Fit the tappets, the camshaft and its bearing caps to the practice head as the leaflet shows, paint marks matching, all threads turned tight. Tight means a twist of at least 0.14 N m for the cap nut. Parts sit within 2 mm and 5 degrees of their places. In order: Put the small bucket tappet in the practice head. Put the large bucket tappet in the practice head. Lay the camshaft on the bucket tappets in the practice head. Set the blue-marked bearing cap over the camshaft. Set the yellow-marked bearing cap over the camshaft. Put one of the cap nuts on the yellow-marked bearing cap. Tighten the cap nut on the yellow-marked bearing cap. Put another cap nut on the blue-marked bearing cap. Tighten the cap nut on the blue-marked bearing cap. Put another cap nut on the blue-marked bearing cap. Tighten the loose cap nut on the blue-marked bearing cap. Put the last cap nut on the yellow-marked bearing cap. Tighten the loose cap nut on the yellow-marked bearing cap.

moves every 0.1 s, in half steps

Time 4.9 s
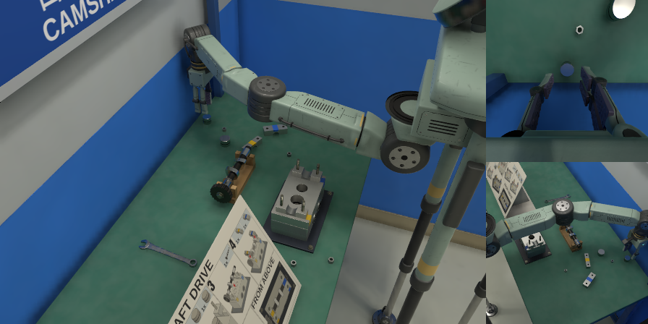C541 R461714572501600500463500407047e510660497

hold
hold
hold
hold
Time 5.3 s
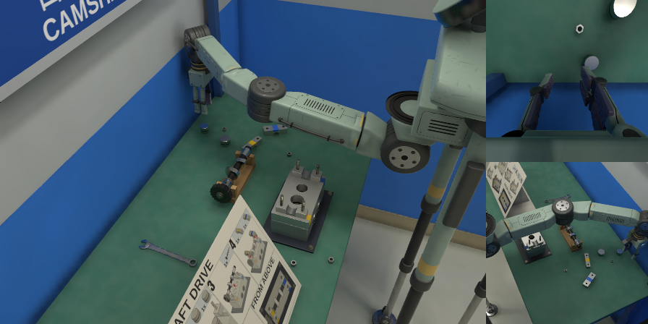C541 R461714572500600500463500407047e510660497

hold
hold
R498486479
R498476458
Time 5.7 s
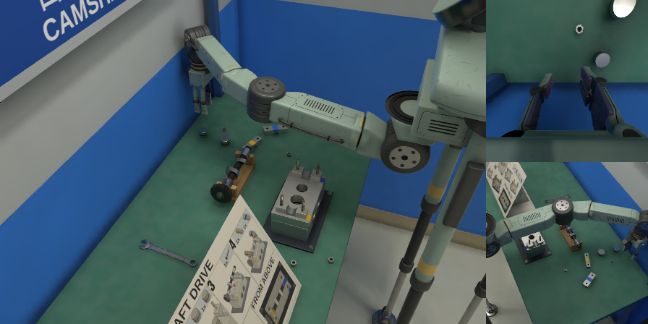C541 R461714572500600500463500407047e509660495

R497478445
R499494448
R498514468
R498524487
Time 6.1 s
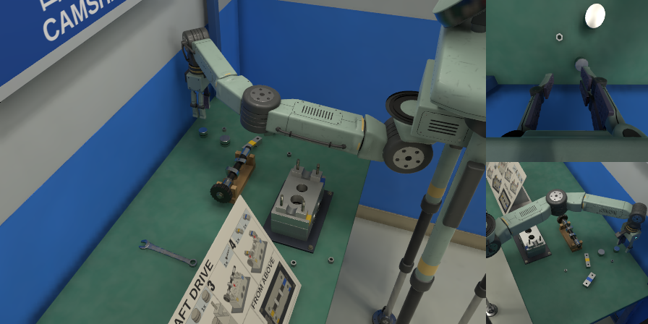C541 R460712561500600500463500407047e506659483

R499518498
R500506500
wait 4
R500500500
hold
hold
